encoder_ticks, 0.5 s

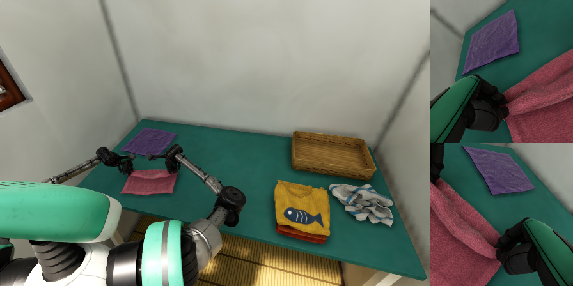R joints 70 40 -59 89 54 -69 38, 625 -151 851, -10 12 -99, 99 11 -8, 0, tips 16 49 120, 21 60 126, 3 56 125, -12 50 122, -28 52 110. L joints 91 25 -86 75 58 -64 49, 657 59 852, -7 0 -100, -99 12 7, 0, tips 18 -47 122, 21 -61 127, 3 -52 124, -13 -49 122, -27 -50 110. Torso joints 201. Base. Camera -174 -298 1651, 78 -9 -62, -14 -99 -4
2847,2506,1378,3059,2657,1260,2485,0,16,49,120,21,60,126,3,56,125,-12,50,122,-28,52,110,3080,2333,1069,2900,2706,1320,2608,0,18,-47,122,21,-61,127,3,-52,124,-13,-49,122,-27,-50,110,201,0,0,2048

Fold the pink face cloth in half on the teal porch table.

2844,2523,1365,3091,2655,1263,2518,0,21,77,103,19,34,114,4,44,119,-12,50,122,-28,52,110,3077,2342,1066,2916,2702,1320,2606,0,21,-79,101,19,-32,114,5,-43,119,-13,-50,122,-27,-50,110,201,0,0,2048
